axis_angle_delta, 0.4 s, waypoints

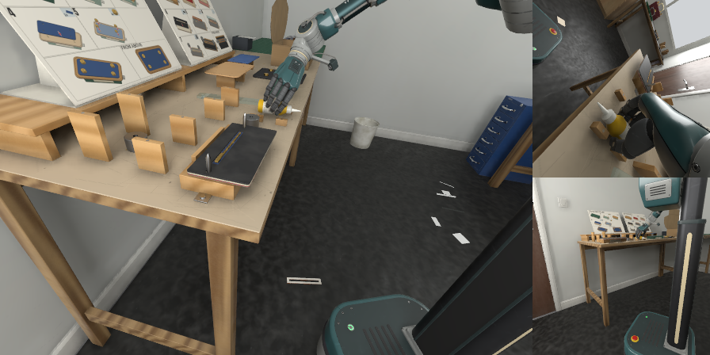R 342 -514 824, 39 -13 -91, 31 95 0, 34, tips 16 21 124, 21 71 125, 4 71 125, -13 68 122, -28 67 109. Base. Camera 533 197 1075, -20 -80 -57, -98 19 8

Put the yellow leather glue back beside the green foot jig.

position: 0.1 0.0 0.5; gripper: 1.9; thumb: 0.1 1.3 -0.3; index: 0.0 -0.9 -0.2; middle: 0.0 -0.4 -0.1; ring: 0.0 -0.2 0.0; little: 0.0 0.0 0.0
base: 0.0 0.0 0.0
